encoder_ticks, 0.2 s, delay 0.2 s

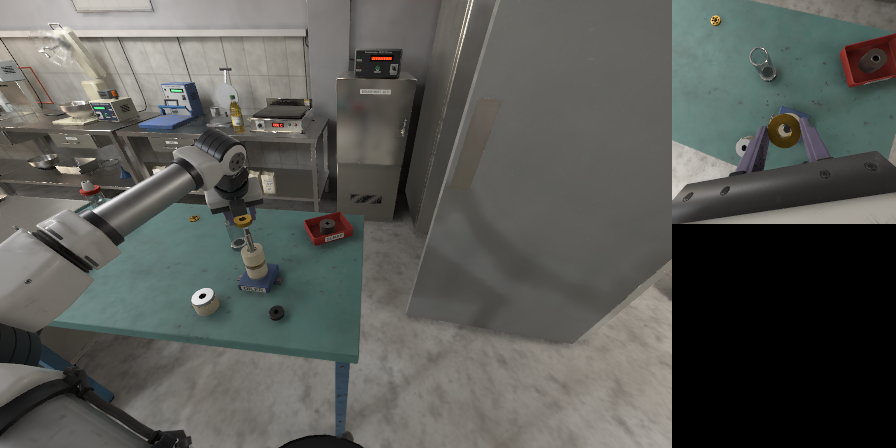R joints -69 105 77 102 92 83 -51, 793 152 242, 41 11 -90, 26 -96 0, 42. Torso joints 643. Base. Camera 256 -13 599, 79 -12 -60, -14 -99 0
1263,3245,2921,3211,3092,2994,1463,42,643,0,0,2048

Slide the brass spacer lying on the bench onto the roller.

1262,3237,2931,3220,3103,2985,1456,34,643,0,0,2048
